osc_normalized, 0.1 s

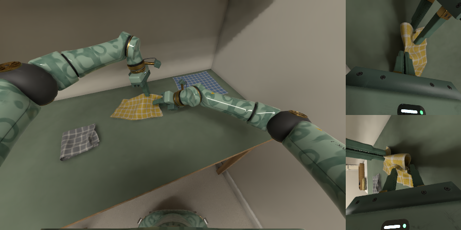R 608 74 847, 33 77 -54, 37 -63 -68, 33. L 639 125 887, -4 -15 -99, -99 16 1, 2. Base. Head 0 50. Camera 194 0 1254, 64 0 -77, 0 -100 0

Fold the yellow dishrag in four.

[0.001, 0.006, -0.001, 0.000, 0.000, 0.000, 0.54, 0.000, 0.000, 0.000, 0.000, 0.000, 0.000, 1.00, 0.000, 0.000, 0.000, 0.000, 0.000]
